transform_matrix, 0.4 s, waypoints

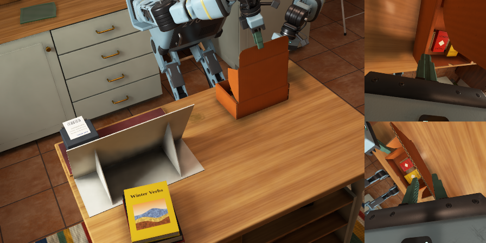R 615 -25 314, 10 20 -98, 96 -29 4, 30. L 503 133 109, 1 -43 -90, 1 -90 43, 0. Base. Camera 1814 -822 1163, -71 28 -64, 43 90 -9
right matrix: 0.273 0.957 0.095 0.615 0.937 -0.287 0.198 -0.025 0.217 0.035 -0.976 0.314; gripper: 0.030
left matrix: 1.000 0.012 0.011 0.503 0.015 -0.904 -0.428 0.133 0.005 0.428 -0.904 0.109; gripper: 0.000
base: 0.000 0.000 0.000

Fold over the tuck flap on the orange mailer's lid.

right matrix: 0.459 0.878 0.132 0.622 0.885 -0.466 0.023 -0.028 0.081 0.107 -0.991 0.327
left matrix: 1.000 0.004 0.007 0.503 0.007 -0.904 -0.428 0.132 0.004 0.428 -0.904 0.109
